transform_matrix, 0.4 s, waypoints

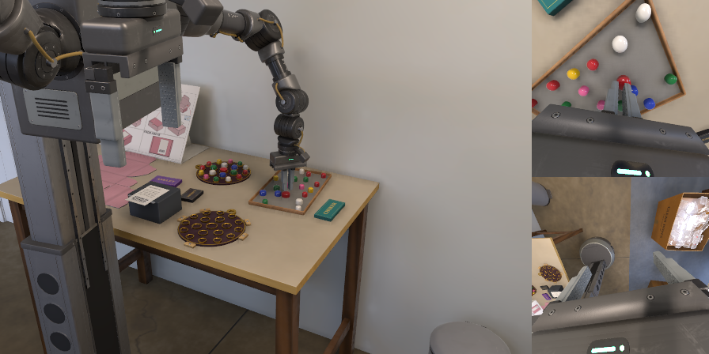R 415 -477 592, 0 0 -100, 0 -100 0, 110. L 308 546 41, 0 0 -100, -80 -60 0, 9. Base. Camera 687 -928 779, -27 87 -42, 96 30 0
right matrix: 1.000 0.000 -0.001 0.415 0.000 -1.000 -0.002 -0.477 -0.001 0.002 -1.000 0.592; gripper: 0.110
left matrix: 0.605 -0.796 -0.001 0.308 -0.796 -0.605 -0.003 0.546 0.001 0.003 -1.000 0.041; gripper: 0.009
base: 0.000 0.000 0.000

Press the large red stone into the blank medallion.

right matrix: 1.000 -0.001 0.001 0.414 -0.001 -1.000 0.000 -0.479 0.001 0.000 -1.000 0.592
left matrix: 0.879 -0.476 0.000 0.309 -0.476 -0.879 -0.003 0.544 0.001 0.003 -1.000 0.044; gripper: 0.036
